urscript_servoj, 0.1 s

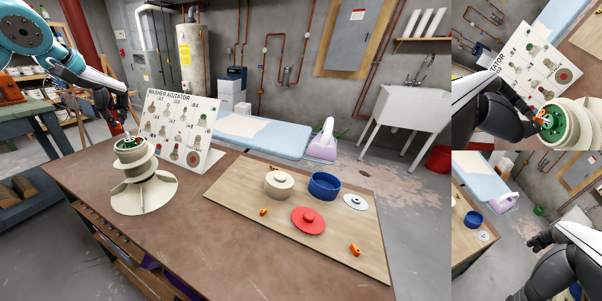R joints 152 65 -75 97 99 -116 35, 397 -368 421, 0 0 -100, 100 0 0, 96, tips 15 -12 123, 21 106 124, 4 106 125. L joints 149 75 -104 103 88 -85 16, 505 425 274, 3 17 -99, -99 14 -1, 0, tips 15 -36 125, 16 -55 125, 7 -45 65. Torso joints 206. Base. Head 18 32. Camera 197 28 441, 81 26 -53, 31 -95 0
servoj([2.6603, 1.1365, -1.3071, 1.6943, 1.7353, -2.0161, 0.6080]) # right
rq_move(0) # right
set_thumb([0.015, -0.012, 0.123]) # right
set_index([0.021, 0.106, 0.124]) # right
set_middle([0.004, 0.106, 0.125]) # right
servoj([2.6010, 1.3119, -1.8176, 1.7999, 1.5363, -1.4766, 0.2749]) # left
rq_move(255) # left
set_thumb([0.015, -0.036, 0.125]) # left
set_index([0.016, -0.055, 0.125]) # left
set_middle([0.007, -0.045, 0.065]) # left
set_torso([0.206])
set_base([0.000, 0.000, 0.0000])
set_head([0.3150, 0.5553])

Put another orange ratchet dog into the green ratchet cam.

servoj([2.6634, 1.1349, -1.3058, 1.6930, 1.7357, -2.0189, 0.6080]) # right
servoj([2.5517, 1.3564, -1.8144, 1.8513, 1.5014, -1.4478, 0.2863]) # left
set_thumb([0.016, -0.044, 0.123]) # left
set_index([0.017, -0.048, 0.123]) # left
set_base([0.000, 0.000, -0.0002])
